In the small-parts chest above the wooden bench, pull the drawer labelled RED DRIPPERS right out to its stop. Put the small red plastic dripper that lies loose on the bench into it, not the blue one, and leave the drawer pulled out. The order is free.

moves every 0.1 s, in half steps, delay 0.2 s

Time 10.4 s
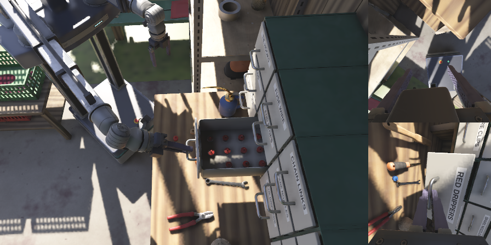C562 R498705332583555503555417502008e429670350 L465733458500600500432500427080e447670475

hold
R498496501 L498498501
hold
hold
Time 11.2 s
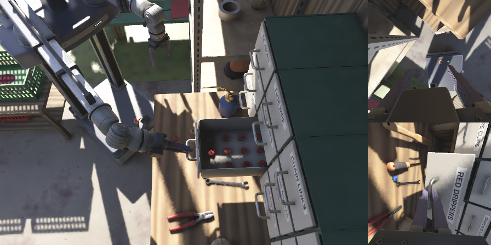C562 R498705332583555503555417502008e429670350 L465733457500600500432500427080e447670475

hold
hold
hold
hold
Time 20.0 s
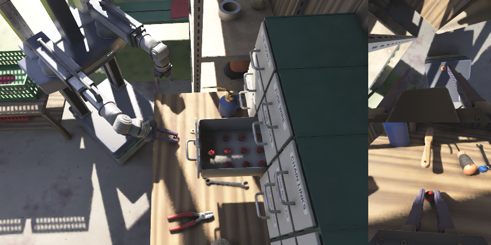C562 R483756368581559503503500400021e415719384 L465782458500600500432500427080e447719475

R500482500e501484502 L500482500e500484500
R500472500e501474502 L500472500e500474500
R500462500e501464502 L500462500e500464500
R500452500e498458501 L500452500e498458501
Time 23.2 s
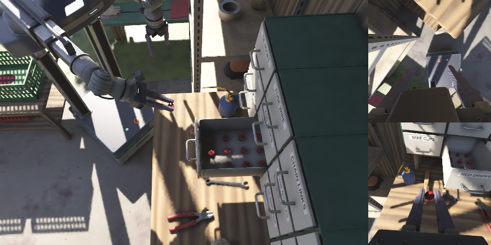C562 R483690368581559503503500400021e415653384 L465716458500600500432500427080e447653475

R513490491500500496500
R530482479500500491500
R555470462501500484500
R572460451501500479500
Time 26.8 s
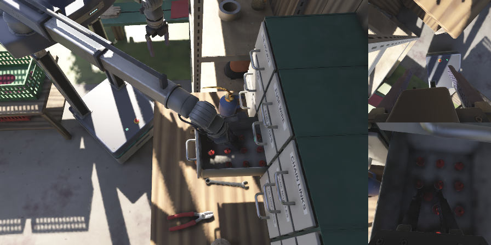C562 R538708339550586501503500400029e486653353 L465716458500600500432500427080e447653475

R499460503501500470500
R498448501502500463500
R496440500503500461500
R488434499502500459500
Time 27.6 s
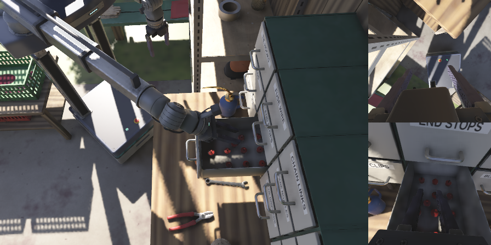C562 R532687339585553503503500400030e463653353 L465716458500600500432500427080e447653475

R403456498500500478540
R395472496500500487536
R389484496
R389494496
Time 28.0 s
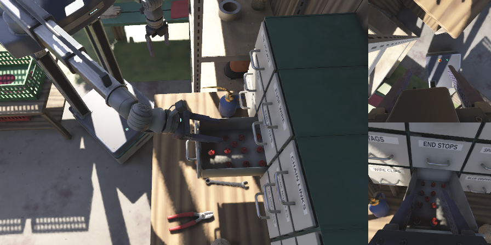C562 R515679338591541502503500400062e441653354 L465716458500600500432500427080e447653475

R389500496
R394504496499500503500
R401508497500498504500
R421508498500498504500
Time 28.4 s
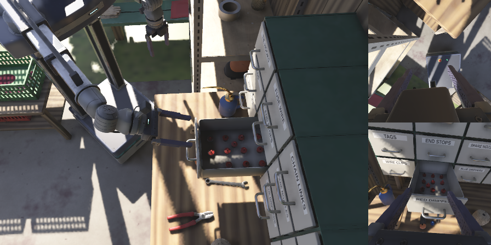C562 R493679337591541503503500400080e420653355 L465716458500600500432500427080e447653475

R441506498500500504500
R466504499
R487502500
R496500500
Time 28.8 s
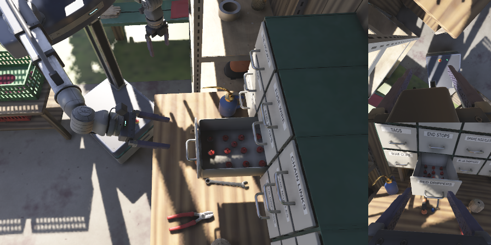C562 R480681337590543503503500400080e410653356 L465716458500600500432500427080e447653475

hold
R500498500
hold
hold
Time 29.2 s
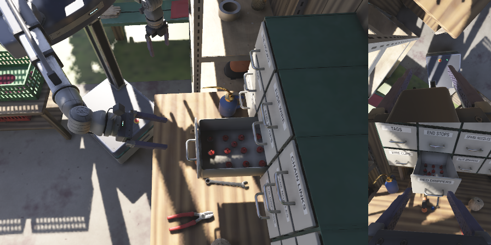C562 R480681337590543503503500400080e409653356 L465716458500600500432500427080e447653475

hold
hold
hold
hold
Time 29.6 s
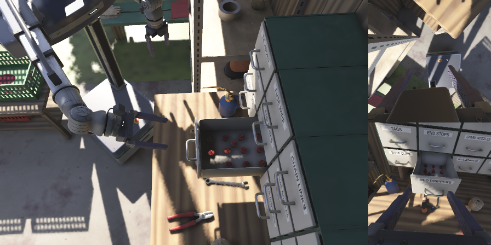C562 R480681337590543503503500400080e409653356 L465716458500600500432500427080e447653475

hold
hold
hold
hold
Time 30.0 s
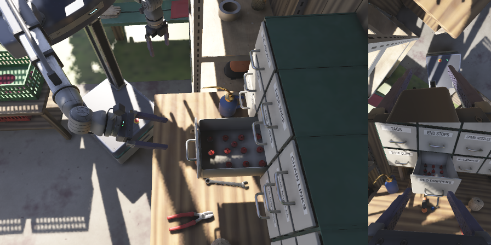C562 R480681337590543503503500400080e409653356 L465716458500600500432500427080e447653475

hold
hold
hold
hold
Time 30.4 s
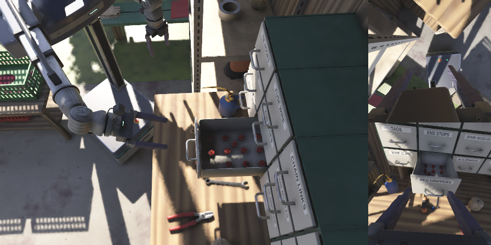C562 R480681337590543503503500400080e409653356 L465716458500600500432500427080e447653475

hold
hold
hold
R501498502
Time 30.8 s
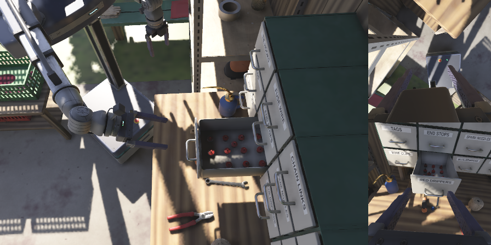C562 R480681337590543503503500400080e409653356 L465716458500600500432500427080e447653475

hold
hold
R500498500
done
